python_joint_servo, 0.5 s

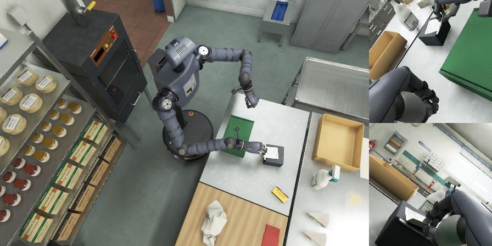R joints 38 23 -37 91 12 -33 27, 712 -92 104, 63 23 -74, 70 26 67, 0, tips 15 41 123, 21 53 124, 4 56 124, -12 52 121, -28 54 109. L joints 66 43 -57 121 56 -91 48, 499 128 149, -7 3 -100, -95 32 7, 0, tips 15 -41 124, 21 -51 126, 4 -49 125, -13 -51 122, -27 -53 110. Torso joints 693. Base. Camera 677 -675 1483, -32 32 -89, 83 55 -11
right.servo_j([0.659, 0.406, -0.647, 1.580, 0.210, -0.568, 0.479])
right.gripper.move(0.000)
right.move_thumb(0.015, 0.041, 0.123)
right.move_index(0.021, 0.053, 0.124)
right.move_middle(0.004, 0.056, 0.124)
right.move_ring(-0.012, 0.052, 0.121)
right.move_little(-0.028, 0.054, 0.109)
left.servo_j([1.144, 0.749, -1.001, 2.110, 0.978, -1.580, 0.829])
left.gripper.move(0.000)
left.move_thumb(0.015, -0.041, 0.124)
left.move_index(0.021, -0.051, 0.126)
left.move_middle(0.004, -0.049, 0.125)
left.move_ring(-0.013, -0.051, 0.122)
left.move_little(-0.027, -0.053, 0.110)
torso.move(0.693)
base.move(0.000, 0.000, 0.000)

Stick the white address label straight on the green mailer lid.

right.servo_j([0.661, 0.505, -0.594, 1.891, 0.273, -0.824, 0.513])
right.move_thumb(0.016, 0.046, 0.121)
right.move_index(0.020, 0.049, 0.122)
right.move_middle(0.004, 0.054, 0.123)
left.servo_j([1.144, 0.749, -1.001, 2.111, 0.979, -1.581, 0.830])
left.move_thumb(0.016, -0.045, 0.123)
left.move_index(0.021, -0.048, 0.124)
left.move_little(-0.028, -0.053, 0.110)
